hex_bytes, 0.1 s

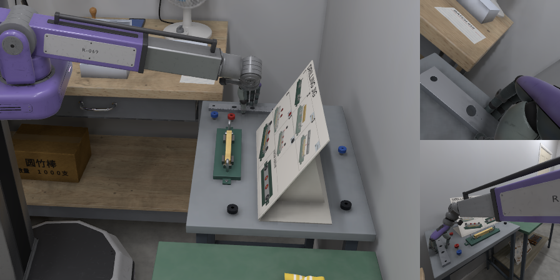R 124 989 1644, 0 100 0, 5 0 100, 29, tips 16 25 121, 21 69 123, 4 68 123, -13 68 119, -28 68 108. Base. Camera 1844, 1 57 82, 100 -1 0

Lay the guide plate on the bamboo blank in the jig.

8007FF7DC800800800D8F800800800800800800800800800800800800800800800800800800
